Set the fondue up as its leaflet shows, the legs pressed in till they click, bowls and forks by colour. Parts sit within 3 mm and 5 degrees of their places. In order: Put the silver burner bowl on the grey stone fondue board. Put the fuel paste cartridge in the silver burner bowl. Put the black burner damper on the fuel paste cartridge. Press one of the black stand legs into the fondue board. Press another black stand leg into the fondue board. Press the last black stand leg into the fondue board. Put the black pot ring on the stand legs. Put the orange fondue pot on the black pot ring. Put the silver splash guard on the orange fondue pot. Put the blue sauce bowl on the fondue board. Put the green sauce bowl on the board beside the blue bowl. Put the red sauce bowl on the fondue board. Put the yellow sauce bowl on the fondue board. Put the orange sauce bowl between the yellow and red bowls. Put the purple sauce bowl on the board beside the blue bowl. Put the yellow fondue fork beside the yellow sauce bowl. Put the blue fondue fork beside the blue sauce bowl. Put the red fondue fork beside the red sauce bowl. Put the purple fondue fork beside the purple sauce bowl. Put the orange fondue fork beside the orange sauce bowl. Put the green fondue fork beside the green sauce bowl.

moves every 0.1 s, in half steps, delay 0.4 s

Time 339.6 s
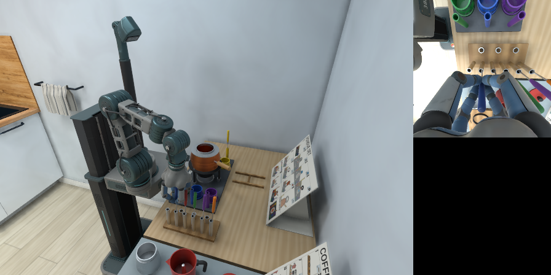C529 R471658410495600501546503411006t500487657i512500657m500512657r487500657e414577447

R498446502
R500460502
R500466500e498494483
R502468502e485488464
R502470502e485488466
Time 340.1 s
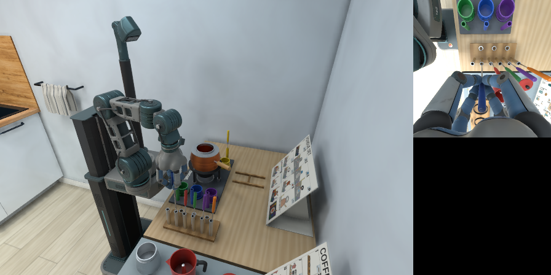C529 R469640411500600499547499412006t500487657i512500657m500512657r487500657e409578450

R502458511e494496480
R511442523
R518446539
R524460550
R531482566
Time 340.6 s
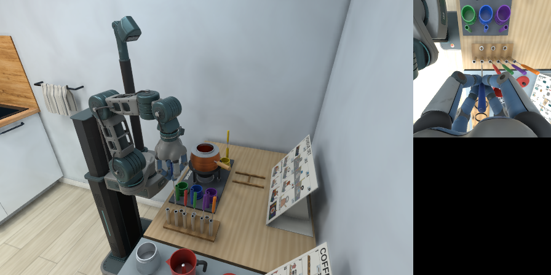C529 R469630411500600500546500411006t500487657i512500657m500512657r487500657e407576444

R538500580
R539518584
R538532582
R531544566
R521556545
